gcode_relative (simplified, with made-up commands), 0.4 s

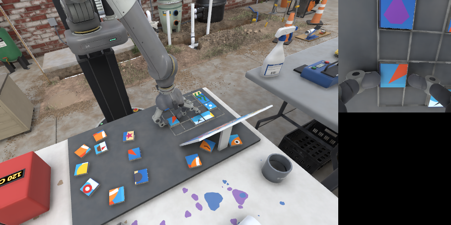R 584 177 26, 0 7 -100, 4 100 7, 44, tips 0 -35 158, 30 122 160, 0 32 160, -30 121 160. Base. Camera 1075 -62 590, -66 30 -69, 48 87 -8

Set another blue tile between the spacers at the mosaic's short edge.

G91 G1 X0.2 Y0.0 Z3.2 A0.0 B0.0 C0.0 S45.2
M100 (thumb) 0.0 -1.1 1.0
M100 (middle) 0.0 1.4 0.6
M100 (ring) 0.0 1.1 -0.4
